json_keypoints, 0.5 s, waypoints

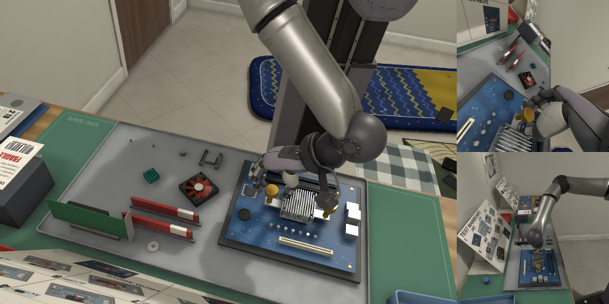R 459 -240 870, 0 0 -100, -51 -86 0, 30, tips 12 18 104, 20 61 105, 5 60 106, -8 35 50. Base. Camera 832 -347 1361, -69 4 -73, 0 100 6
{"arm": {"points": [458.3, -239.9, 990.3, 471.6, -218.6, 870.3, 446.0, -261.3, 870.2], "thumb": [12.3, 18.1, 104.3], "index": [19.9, 60.5, 105.5], "middle": [4.6, 60.3, 105.7], "ring": [-8.2, 34.6, 50.5]}, "base": [0.0, 0.0, 0.000]}

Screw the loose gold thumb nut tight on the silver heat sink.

{"arm": {"points": [457.2, -240.8, 990.2, 441.7, -220.3, 870.3, 472.5, -260.2, 870.2], "thumb": [12.1, 17.6, 104.3], "index": [19.9, 60.8, 105.4], "middle": [5.6, 60.7, 105.7], "ring": [-8.2, 33.3, 55.6]}, "base": [0.0, 0.1, 0.000]}
